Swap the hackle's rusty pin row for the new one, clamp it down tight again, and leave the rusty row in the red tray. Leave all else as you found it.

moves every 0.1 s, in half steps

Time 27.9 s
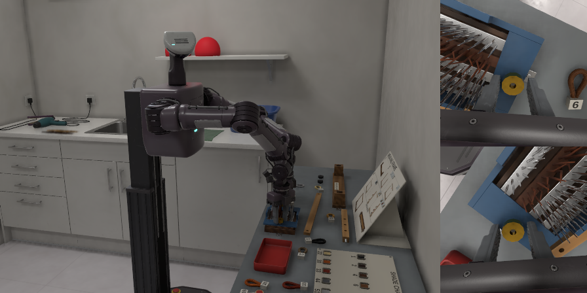C514 R558679634499600500586500551037e519562591 L569679674500600500498500600037e542589739

hold
hold
R499500499500544500500 L499498499500544500500e504488493
R499500499500588500500 L499498499500590500500
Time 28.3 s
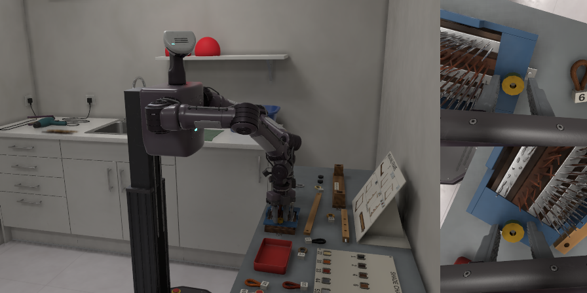C514 R558679634499600500596501529037e518563590 L569679673500600500521500598037e542588738

R497500497500602500500 L499498499500604500500
R497498497500604500500 L497500500500604500500
R499498499499604499500 L497498500500606500500e511478491
R499498499499604499500 L497498500501606499500
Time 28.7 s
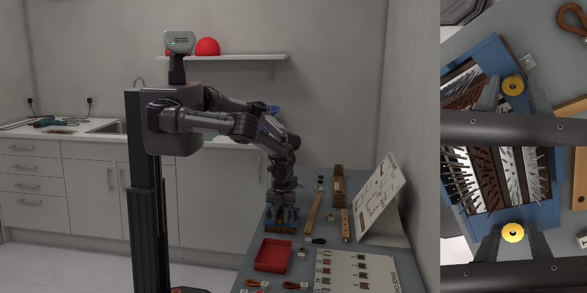C514 R558679634500600500588500452037e517570586 L569679674500600500585500552037e544583738

R497498500500604500500 L499498499501606499500
R497498497500602500500 L496498499500604500500
R497500497500602500500 L496498499500604500500e508478491
R499500499500604500500 L497498500500606500500
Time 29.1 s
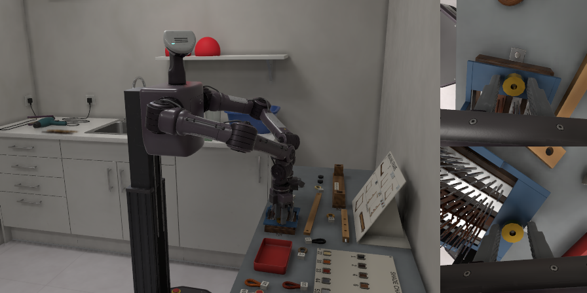C514 R558679634500600501527501404037e515577583 L569679673500600500597500475037e545579737

R497498500500604500500 L499498499500606500500
R497498500500604500500 L499498499501606499500
R499500499500602500500 L497498500501604499500e509474484
R497500497500604500500 L499498499500604500500
